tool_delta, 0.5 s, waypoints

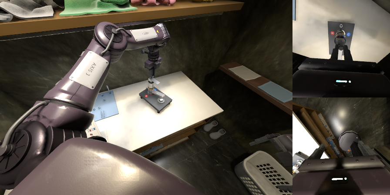R 406 392 41, 0 100 0, 3 0 -100, 110. L 43 437 577, 0 100 0, 74 0 67, 16. Base. Camera 685, 0 77 64, 100 0 0

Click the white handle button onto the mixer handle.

R499500500 L502498502500500500484 B500501501
